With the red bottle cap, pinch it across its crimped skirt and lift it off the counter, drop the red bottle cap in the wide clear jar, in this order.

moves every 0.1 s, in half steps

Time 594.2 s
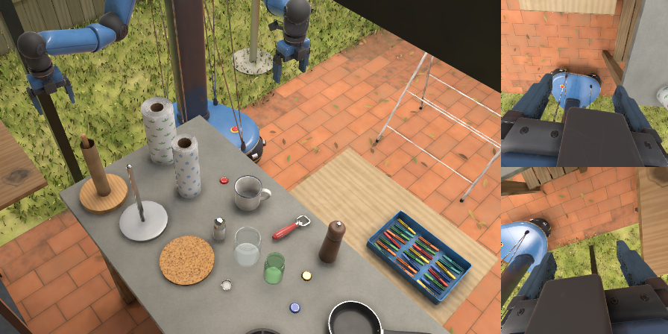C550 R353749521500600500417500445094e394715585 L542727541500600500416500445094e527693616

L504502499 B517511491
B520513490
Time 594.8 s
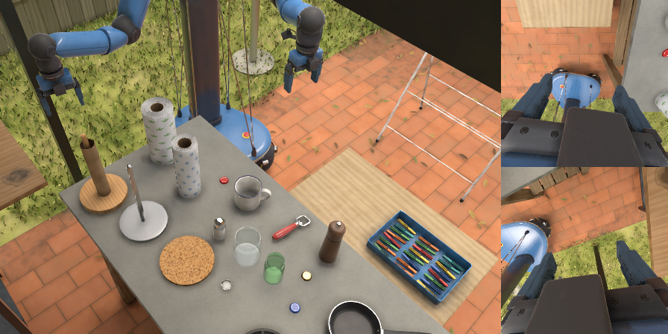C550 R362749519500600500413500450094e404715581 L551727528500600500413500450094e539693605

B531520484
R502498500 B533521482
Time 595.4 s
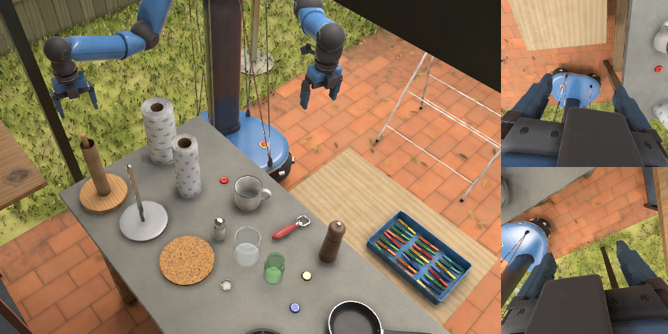C550 R373749516500600500409500458094e421715574 L564727509500600500409500458094e557693586

B536523481
B536523481
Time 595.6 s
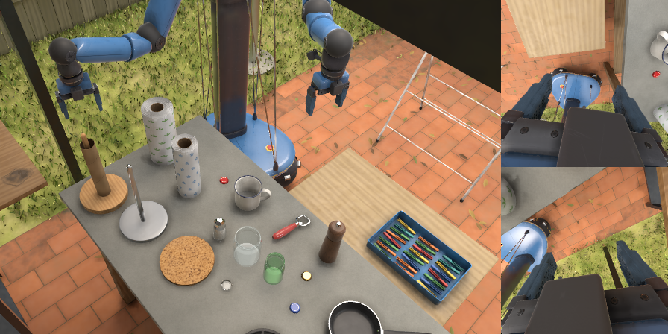C550 R377749514500600500408500460094e427715572 L567727502500600500408500461094e563693579

B536523481
B534522482
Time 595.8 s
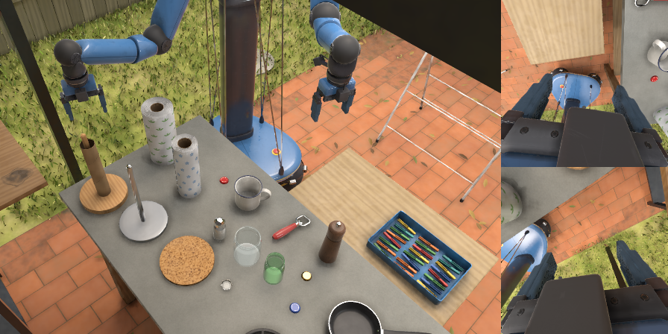C550 R380749513500600500407500462094e432715569 L570727496500600500407500463094e569693572

B533521483
B531520484
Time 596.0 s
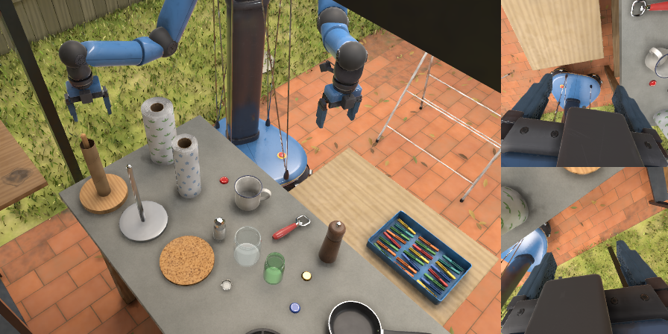C550 R384749512500600500406500465094e437715566 L573728490500600500406500465094e574693566

B530519484
B528518485
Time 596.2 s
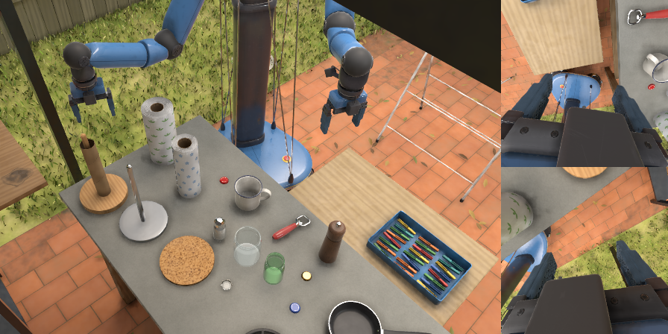C550 R388749510500600500405500468094e442715563 L576728482500600500405500468094e579693560

B525516487
B522515488
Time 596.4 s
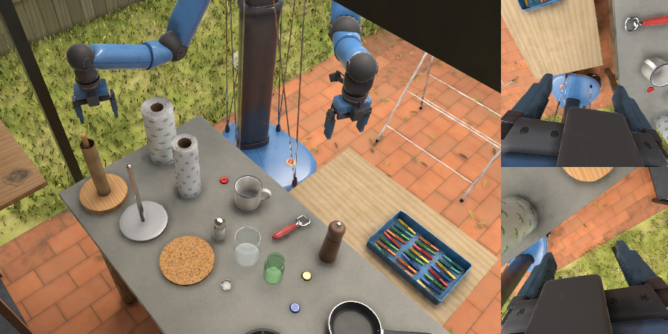C550 R391749508500600500405500470094e446715560 L578728477500600500405500470094e583693554

B520513489
B517511491
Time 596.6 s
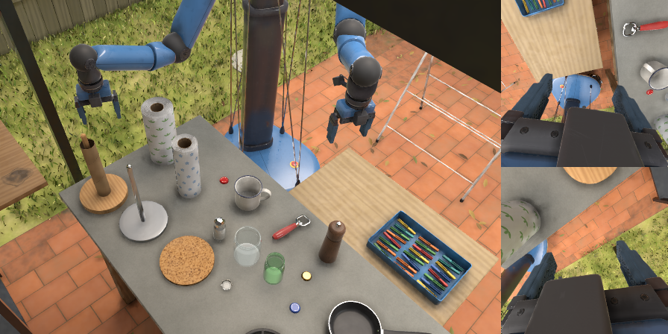C550 R393749508500600500404500471094e449715559 L580728473500600500404500471094e586693550

B513509493
B510507495
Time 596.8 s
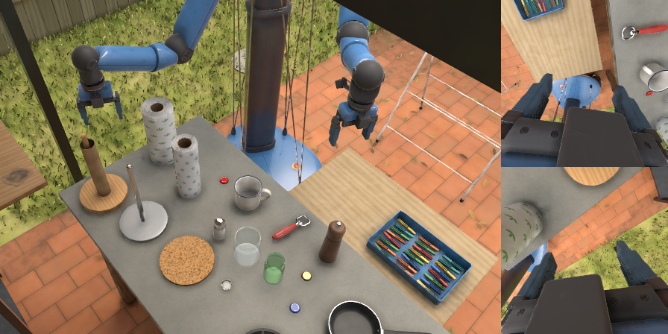C550 R394749507500600500404500472094e451715557 L581728471500600500404500472094e588693547

B507504496
B504502498
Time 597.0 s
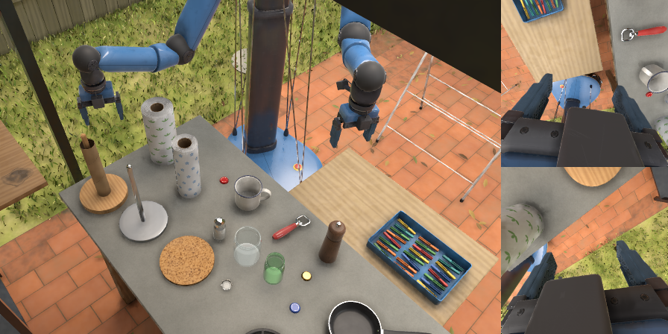C550 R395749507500600500404500473094e452715556 L581728469500600500404500473094e588693545

hold
hold
